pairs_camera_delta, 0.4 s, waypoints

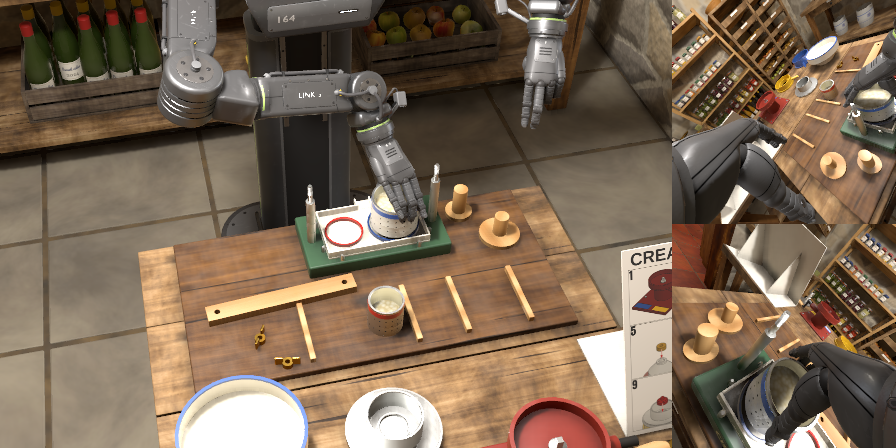R 111 -49 1651, 3 68 73, 54 60 -59, 81, tips 2 -2 104, 20 104 97, 1 93 104, -15 90 100, -25 99 77. L 326 -202 1577, 0 70 72, 13 -71 69, 80, tips 13 8 104, 20 -83 106, 5 -87 105, -9 -34 55, -18 -33 50. Base. Camera 1258, 0 -70 -72

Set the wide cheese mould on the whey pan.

R: position x=+0 y=+6 z=+7 rotation rx=-0.1 ry=+0.0 rz=+0.0 grip=-8 thumb thumb_x=-1 thumb_y=+19 thumb_z=+2 index index_x=+0 index_y=+1 index_z=-1 middle middle_x=+1 middle_y=-11 middle_z=+2 ring ring_x=+1 ring_y=-12 ring_z=+2 little little_x=+1 little_y=+0 little_z=+0 | L: position x=+0 y=+0 z=+0 thumb thumb_x=+0 thumb_y=+1 thumb_z=+0 index index_x=+0 index_y=-3 index_z=-1 middle middle_x=+0 middle_y=+0 middle_z=+0 ring ring_x=+0 ring_y=+0 ring_z=-1 little little_x=+0 little_y=+0 little_z=+0 | base forward=+0 left=+0 turn_left=+0.0
